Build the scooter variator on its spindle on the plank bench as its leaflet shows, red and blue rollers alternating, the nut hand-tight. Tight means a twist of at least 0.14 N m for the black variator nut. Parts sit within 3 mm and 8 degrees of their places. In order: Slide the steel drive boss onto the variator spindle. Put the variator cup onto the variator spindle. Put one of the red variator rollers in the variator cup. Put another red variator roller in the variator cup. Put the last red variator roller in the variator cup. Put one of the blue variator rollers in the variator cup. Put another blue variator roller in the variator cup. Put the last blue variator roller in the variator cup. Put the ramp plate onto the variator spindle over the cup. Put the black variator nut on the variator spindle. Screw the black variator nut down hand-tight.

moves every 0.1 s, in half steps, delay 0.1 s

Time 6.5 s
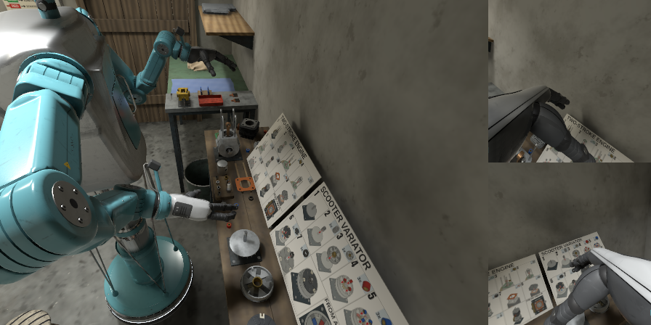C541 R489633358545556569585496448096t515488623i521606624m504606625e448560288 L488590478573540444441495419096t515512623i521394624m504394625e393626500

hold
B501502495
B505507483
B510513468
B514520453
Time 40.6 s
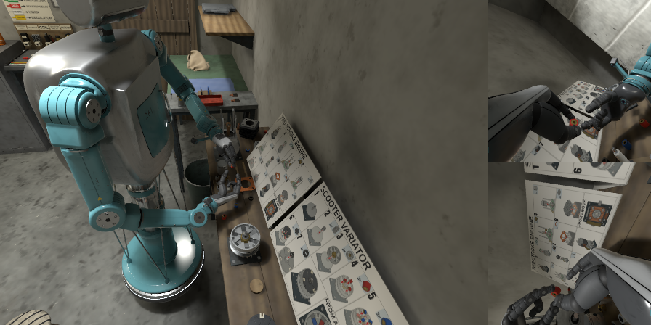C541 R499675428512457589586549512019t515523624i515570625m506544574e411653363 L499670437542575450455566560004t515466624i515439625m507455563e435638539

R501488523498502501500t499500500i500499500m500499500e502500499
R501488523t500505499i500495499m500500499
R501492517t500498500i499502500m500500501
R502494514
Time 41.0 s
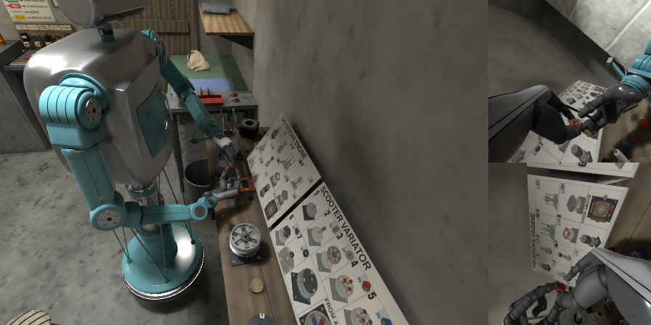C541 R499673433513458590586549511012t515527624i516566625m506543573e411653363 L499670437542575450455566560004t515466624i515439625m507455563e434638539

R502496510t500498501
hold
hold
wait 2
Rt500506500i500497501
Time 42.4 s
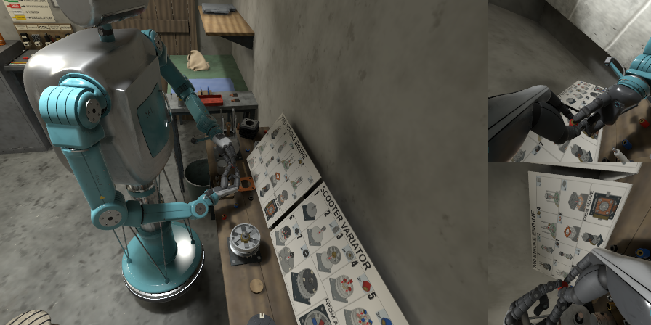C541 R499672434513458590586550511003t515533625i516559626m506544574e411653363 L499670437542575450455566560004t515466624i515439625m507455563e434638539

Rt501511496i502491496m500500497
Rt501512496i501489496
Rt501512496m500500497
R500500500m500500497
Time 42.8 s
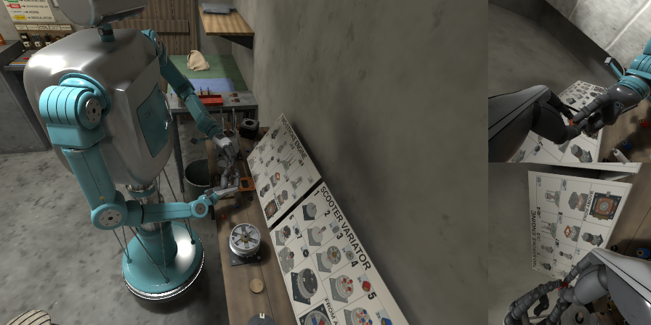C541 R499672434513458590586550511001t515535624i516559626m506544570e411653364 L499670437542575450455566560004t515466624i515439625m507455563e435638539

Rt501511497m500500497
Rm500500497
Lt501489497i502511497
Rm500500497 Lt500496499i500504499
Lt500501500i500499500
Lt500501500i500499500
Rm500500497 Lt500502500i500498500
Lt500502500i500498500
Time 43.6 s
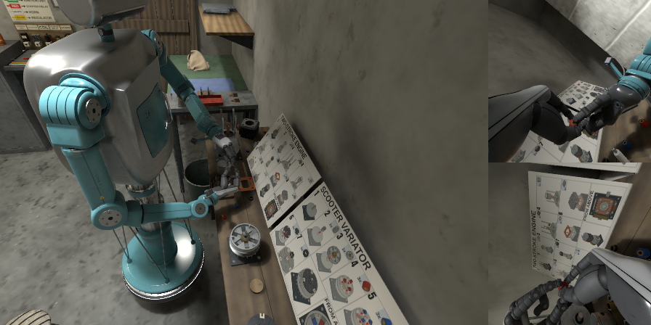C541 R499672434513458590586550511001t515535624i516559626m507544565e411653364 L499670437542575450455566560007t515469625i515437626m507455563e434638539

Lt500506500i500494500m500500502
Lt500506500i500495500m500500504
Lm500501504
Lm500502508
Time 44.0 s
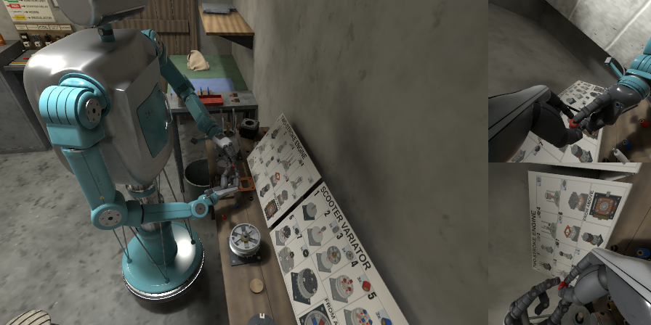C541 R499672434513458590586550511001t515535624i516559626m507544563e411653364 L499670437542575450455566560015t515474625i515431626m507456567e434638539

Lm500501507
hold
hold
Lm499500502
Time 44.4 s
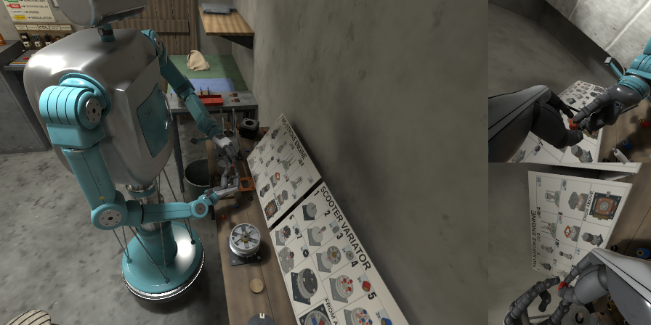C541 R499672434513458590586550511001t515535624i516559626m507544563e411653364 L499670437542575450455566560015t515475625i515431626m506457574e434638539

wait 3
R500502494500498500500 L497494503
R500502485497498497500 L497490508499500503500
R503500475492496492500 L496486510497496508500
R503496471486492486500 L496484512495492515500
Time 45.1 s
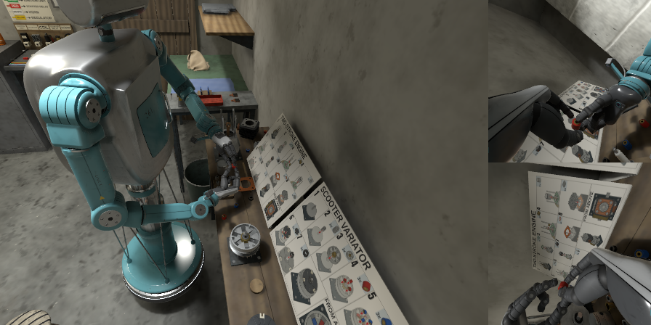C541 R499673432512459590587548511001t515535624i516559626m507544563e412652361 L498668438542576449453566559015t515475625i515431626m506457574e435637541

R504492468482488482500 L499488509492488523500
R506488467476484478500 L502496504491486530500
R508488468475482476500 L500504496490486532500
R508488468474482474500 L498510490490486532500e517500493
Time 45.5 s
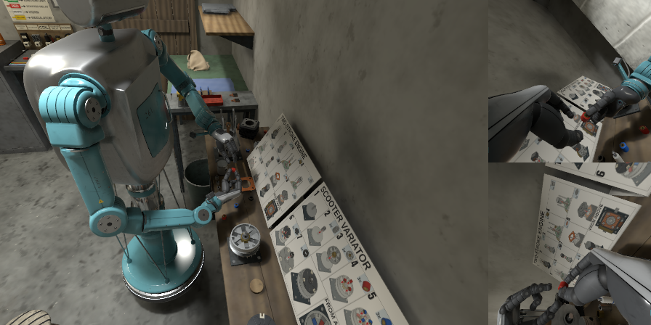C541 R500671425496474597592536514001t515535624i516559626m507544563e416649353 L497667439531580448435558550015t515475625i515431626m506457574e437635542

R508490466475482476500 L495518483489486535500
R507488465475482476500 L493524477489488535500
R506490463475482476500 L491530467491488536500
R505492461475480476500 L488538460493490535500
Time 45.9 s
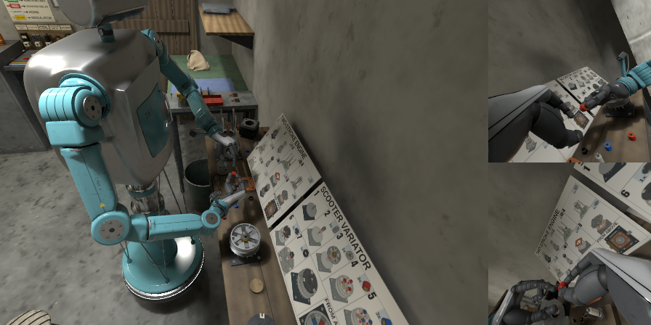C541 R501670419482492598595524519001t515535624i516559626m507544563e422645345 L496671435518581444420545540015t515475625i515431626m506457574e439637538

R505492461473480477500 L486548450493492535500
R505492461475480476500 L487554443494494537500
R505492459475480476500 L490564435498496536500
R505494459476478478500 L494570429501498534500
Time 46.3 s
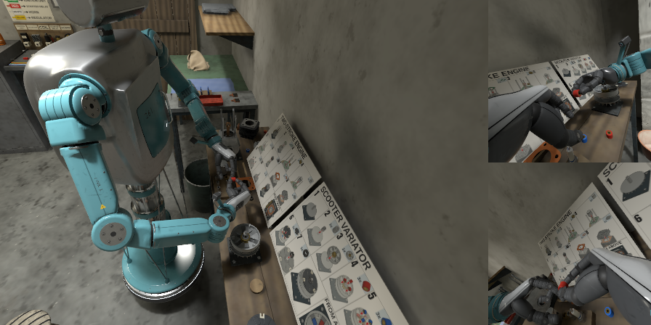C541 R501669410469514594595512530002t515535624i516559626m507544563e428640338 L492681424499581441409524534015t515475625i515431626m506457574e443642526

R505494459476478478500e530468472 L502570428503500529500
R506496458476478478500 L509566433506502526500
R506498456476478478500 L511552448507504517500
R505498459477478477500 L510534466505504511500
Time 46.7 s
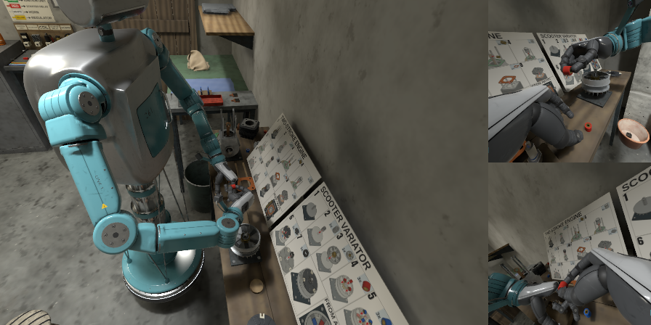C541 R502669400458538582590502544001t515535624i516559626m507544563e434634334 L493697409481580444406503535015t515475625i515431626m506457574e451643510

R503498460477478475500 L506516484
R504500462477478475500 L503504497501500502500
R504500462477478477500
R504502462477478477500
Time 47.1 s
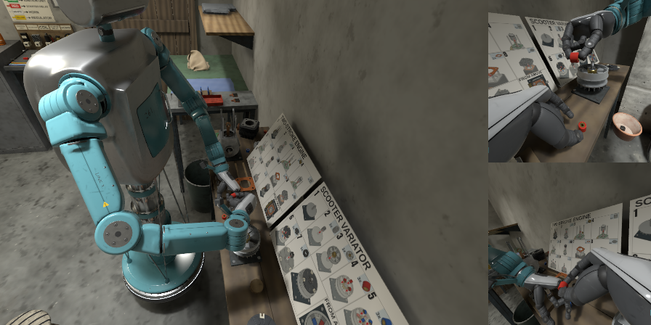C541 R503670392455556569582496557001t515535624i516559625m507544563e438629331 L493699407478580445407500536015t515475625i515431626m506457574e453643507

R504504462477476477500
R504504464477476477500
R505506465477478477500
R504508468477478477500
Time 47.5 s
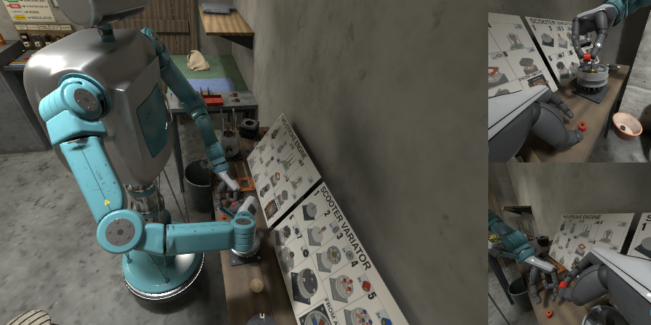C541 R503671384456574551571493570001t515535624i516559626m507544563e441625329 L493699407479580445407500536015t515475625i515431626m506457574e453643507

R502508469479476476500
R503510471479476476500
R504510472478476474500
R504512474479476476500
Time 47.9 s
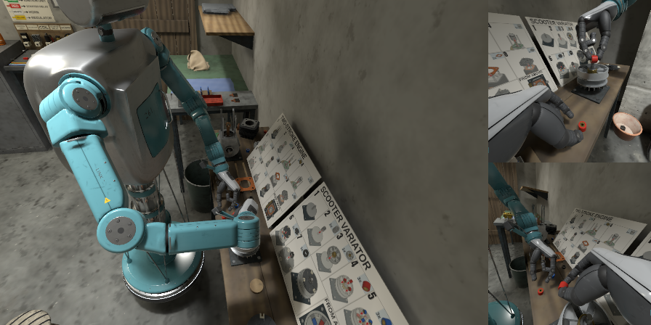C541 R505674376463587532557494582001t515535624i516559625m507544563e442623327 L493699407479580445407500536015t515475625i515431626m506457574e453643507

R505514476481476475500
R504516479481476475500
R503518481482478477500
R502520484484480478500
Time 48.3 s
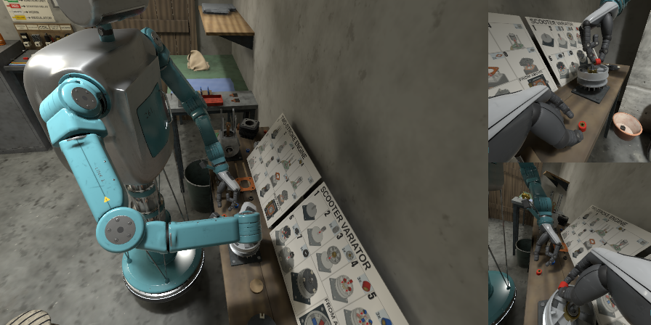C541 R506677371476596514541497591001t515535624i516559625m507544563e442622326 L493699407479580445407500536015t515475625i515431626m506457574e453643507

R502520490489486485500
R502522495494492492500
R501518497
R499514498
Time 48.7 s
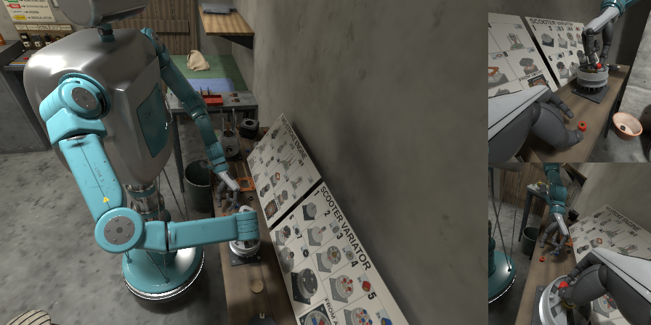C541 R507682368484599506532500595001t515535624i516559625m507544563e442622327 L493699407479580445407500536015t515475625i515431626m506457574e453643507

R500506500
Rt503511497m500501499
hold
hold
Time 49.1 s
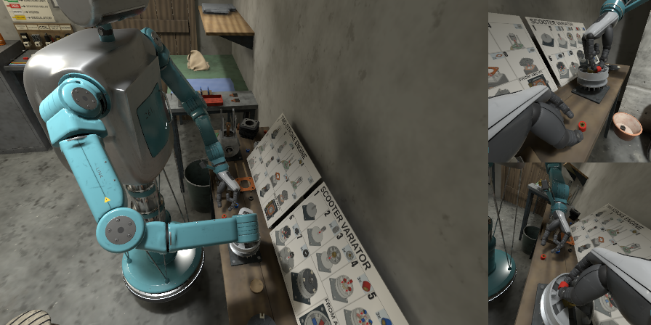C541 R507683368484599506532500595002t516535624i516559625m507545563e442623327 L493699407479580445407500536015t515475625i515431626m506457574e453643507

hold
R503502501499502498500t500511497 L501506493
R503506501499504498500 L502512488
R502508499500504500500 L502520484502500499500
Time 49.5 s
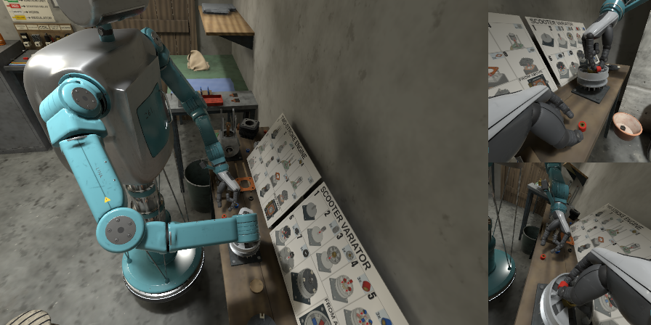C541 R507683369485599506533500594002t517535625i516559625m507545562e442623327 L494699406479580445407500536015t515475625i515431626m506457574e453643506

R500510500 L501524482
R500510500 L499524481
R500508500 L496520484
L495516489
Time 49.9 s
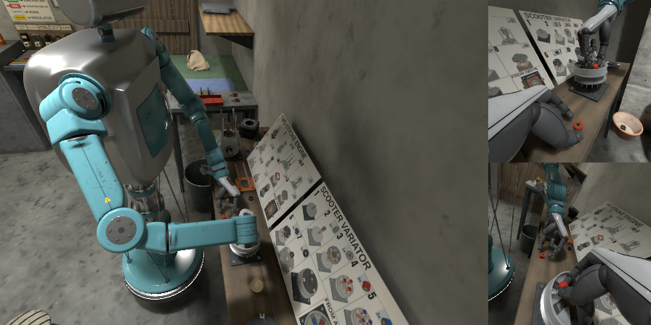C541 R507685368485599506535500594002t516535625i516559625m507545562e442623328 L494704402479581445407500536015t515475625i515431626m506457574e452644500

L497510493
hold
L500502500
hold
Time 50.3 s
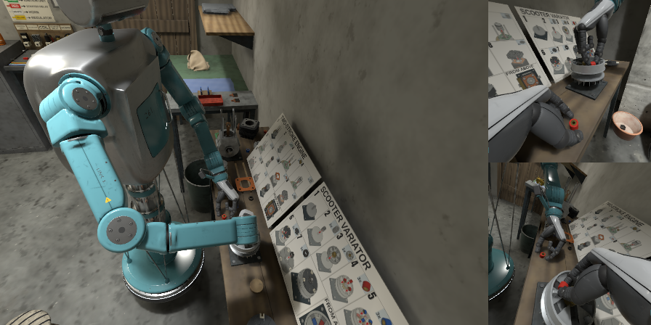C541 R507685369485599506534500594002t516535625i516559625m507545562e442624328 L493706401479581445407500536015t515475625i515431626m506457574e451644499

hold
Rt500506498i501495498 Lt500494500i500506500
Rt500499500i500499500
Ri500501500 Li500506500
Rt500498500i500501500 Lt499495500i500507500
Rt500498500i500502500 Lt499495500i500507500
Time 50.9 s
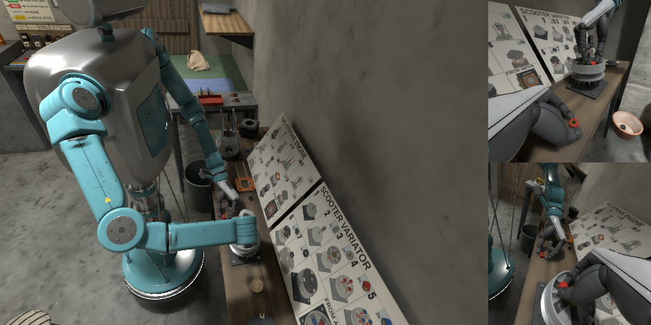C541 R507685369485599506534500594005t516533625i516560626m507545562e442624328 L493706401479581445407500536008t516470625i516437626m506457574e451644499

Rt500497500i499503500 Lt499495500i500507500
Rt500497500i499503500 Lt500496498i501505498
Ri500502500m500499504 Lt500492497i501508496m500500498
Lt501488496i502512495m501500497
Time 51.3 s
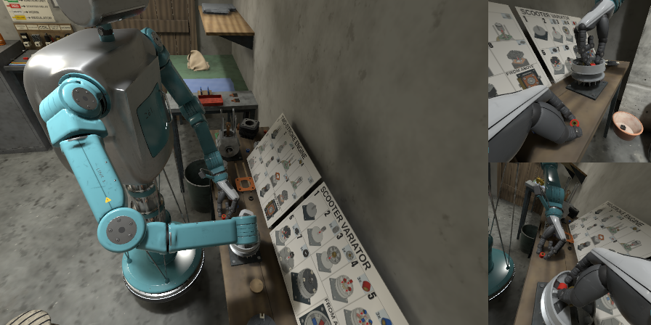C541 R507685368485599506534500594009t516530625i515563626m507545562e442624328 L493706401479581445407500536005t516469625i516440626m506457574e451644499

Rm500499508 Lt500491498i501508498
Rt500501500m500500505 Lt500493498i501506498m500500497
Lt500495499i501505499m500500497
Rm500500502 Lm500500497
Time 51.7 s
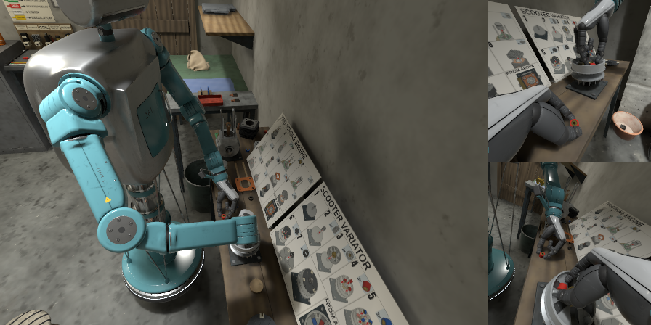C541 R507685369485599506534500594009t516530625i516564626m507544570e442624328 L493706401479581445407500536005t516468625i516440626m506457571e451644499

Rm499500502 Lm500500497
hold
Rm500500502
R502494499m500500502 L502494499e508496503
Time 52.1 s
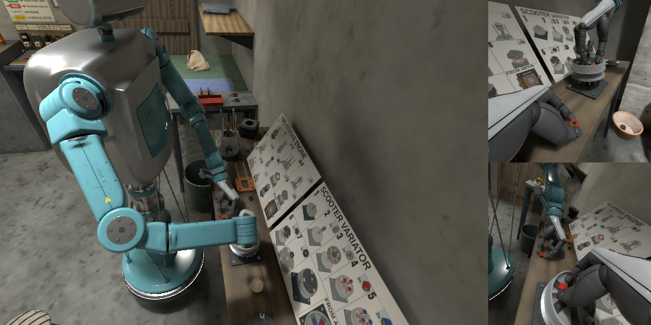C541 R507685368485599506534500594008t516530625i516564626m506544572e442624328 L493706401479581445407500536005t516469625i516440626m506456568e451644499

R502484499m500500502e502488490 L505486502499498498500e506496508
R502468499499504503500m500500502 L514472507498494494500
R499456503499508507500 L520462518496490491500
R495446509498516512500 L531452528496484486500
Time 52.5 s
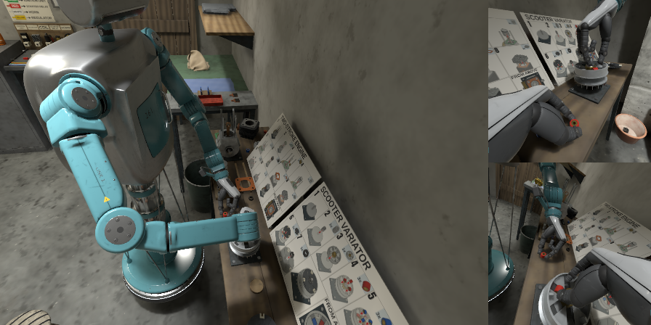C541 R507680369483598506537501593008t516530625i516564626m506543574e442621325 L496701403484581444405504532005t516469625i516440626m506456568e451645502

R492442512498524516500 L540448538494480481500
R491442519500528520500 L541446546491476478500
R491446525498530522500 L538446556489474479500t501492498i501507498m500499499
R493454531498530522500 L533442564487474479500i501508497m500499498
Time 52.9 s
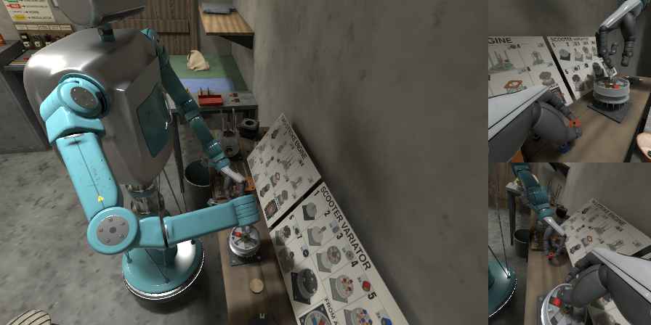C541 R505667373470595509555510583008t516530625i516564626m506543574e442617322 L506688414508578437403520514005t516469625i516440626m506456567e442648508

R498462536498532522500 L531442569484476478500t501490497i501509497m500500497
R499468539499532524500 L524444572483476479500t501489497i501510497m500500497e439510536
R501474543499532524500 L516448574480478482500e435508531
R505480548500532522500 L505454569479480485500t501489497m500499498e429508523
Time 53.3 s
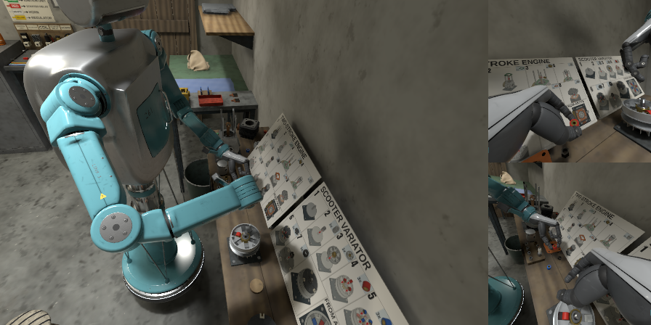C541 R504660382457589517570521568008t516530625i516564626m506543574e445616324 L511676429528567431406534494005t516468624i516440626m507456564e429650516

R506484552500532522500 L496462562478482488500
R508488551500532522500 L490472550481484491500
R509494553498532522500 L488480538482488494500
R510498554498532522500 L489488526488492496500
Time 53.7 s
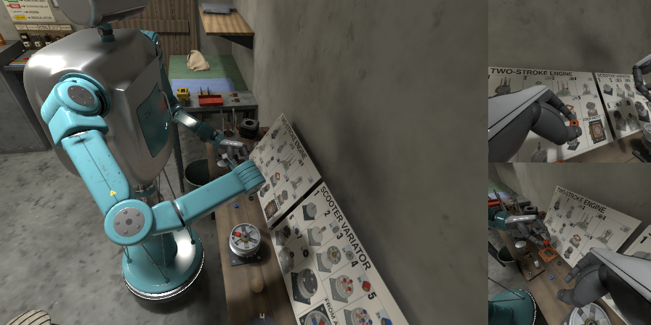C541 R505658392450583526579532553008t516530625i516564626m506543574e450617328 L509670438538557427409537482005t516468624i515440626m507455563e416651517

R512500554500532522500 L491494519492494497500t500492498i501508498
R512504554500532522500 Lt500495499i501505499m500500501
R512506554500532522500 Li501505498m500501502
R513508553500530522500 Lm500501503
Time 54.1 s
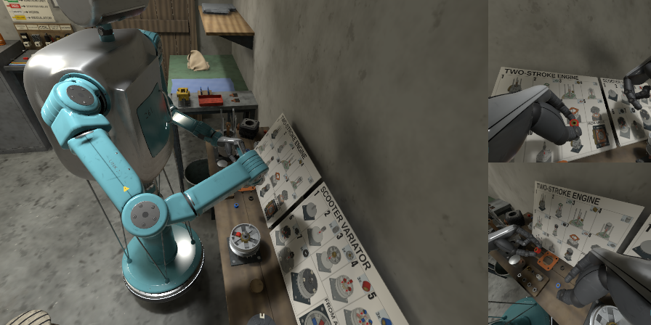C541 R508658405444573540583547532008t516530625i516564626m506543574e455619335 L508669440541553426410538478006t515469625i516440626m507455564e411652516

R514512550500530522500
R513512551501532523500
R511514547501532523500
R510514546500532522500
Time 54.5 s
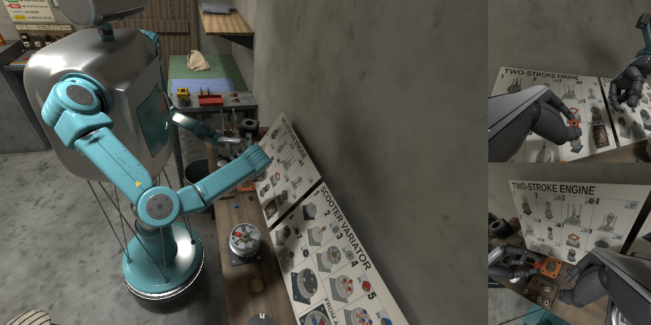C541 R510660415443564551580559516008t516530625i516564626m506543574e459621343 L508669440541554426410538478005t515468625i516440626m507456566e411652516

R510516544500532522500
R510516539500532522500
R508516536500532522500
R507514532500532522500e507504521
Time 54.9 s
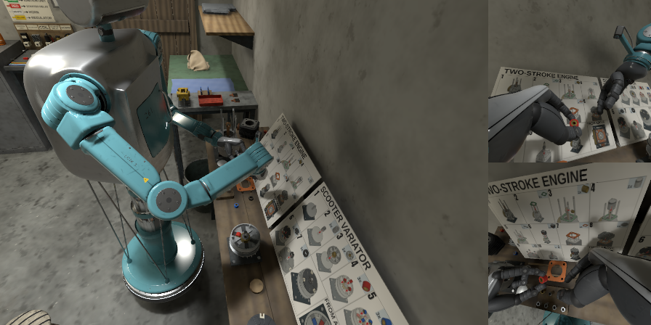C541 R512663424447554566569572496008t516530625i516564626m506543574e461623350 L508669440541554426410538478005t515468625i516440626m507456566e411652516

R505514528501530523500
R505512522503530523500
R503512518502530521500
R500510511500530522500
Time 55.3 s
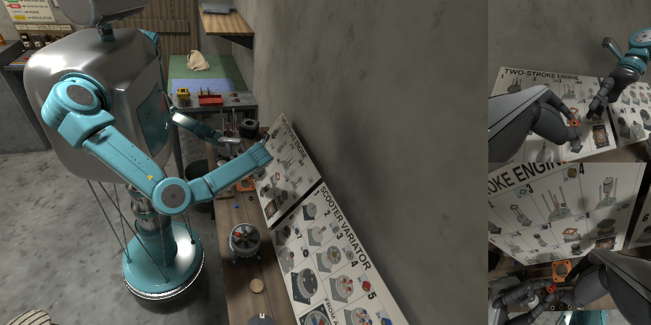C541 R513665429454546576556581485008t516530625i516564626m506543574e461625353 L508669440541554426410538478005t515468625i516440626m507456566e411651516

R497510508500528520500
R497508503500522515500
R496504502502514510500 Lt502494498m500500501
hold
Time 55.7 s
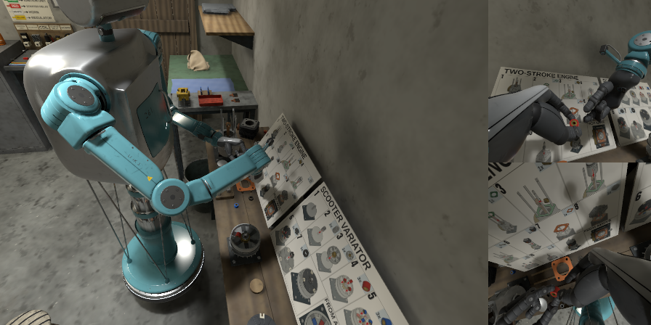C541 R513667430461541583543587477008t516530625i516564626m506543574e460626354 L508669440541554426410538478005t515468625i516440626m507456566e411651516

R500500500501502502500
hold
hold
hold
R497502503t499495500i499504500
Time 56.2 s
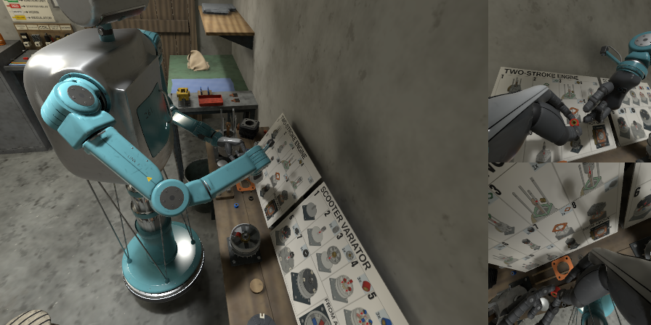C541 R513667430462540583542588477008t516530625i516564626m506543574e460627354 L508669440541554426410538478005t517468624i516439626m507456567e411651516

R494506511
R490510517i500504500
R490510522
R491510519 Lt500495499
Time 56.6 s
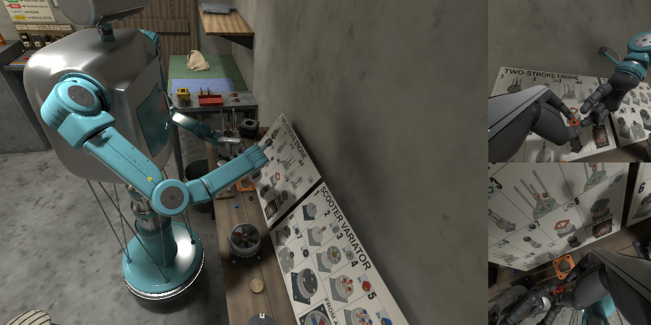C541 R512668433462540583542588477015t515526625i515568626m506544575e459628356 L508669440541554426410538478005t517468624i516439626m507456567e411651516

R492508516
R494506511
R495504509
R498502505
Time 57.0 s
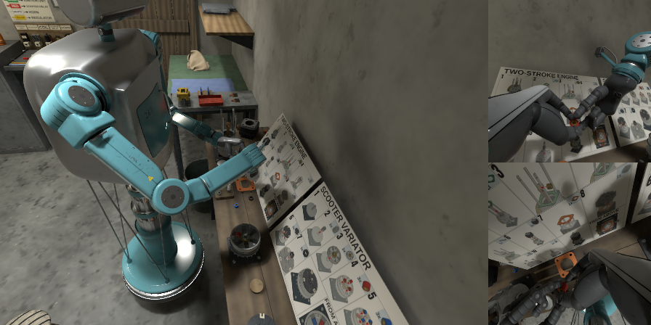C541 R510669436462540583542588477015t515525625i516568626m506544575e459629357 L508669440541554426410538478005t516468624i516440626m507456567e411651516

hold
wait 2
Rt500508500i500494500
hold
Ri500493500
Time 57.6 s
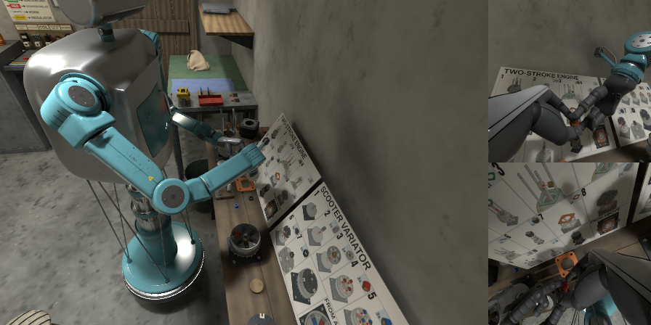C541 R510669436462540583542588477011t515529625i516566626m506544575e459629357 L508669440541554426410538478005t516468624i516440626m507456567e411651516

Rt500507499i500493499
Rt500506500i500493500
Rt500501500i500495500
Rt501504498i501495498m500500499
